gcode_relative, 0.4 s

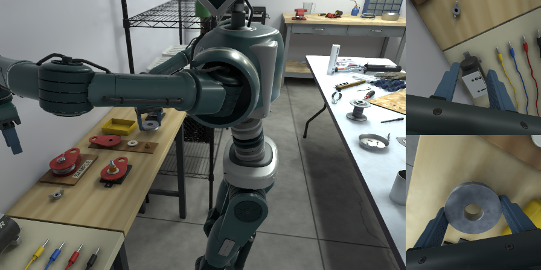R 412 -274 39, 1 0 -100, 77 63 1, 75. L 560 299 266, 0 0 -100, -80 60 0, 41. Base. Camera -27 864 669, 15 -86 -49, -98 -17 0

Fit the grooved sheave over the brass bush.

T1 G91 G1 X3.2 Y44.3 Z72.4 A0.0 B0.0 C0.0 S65.2
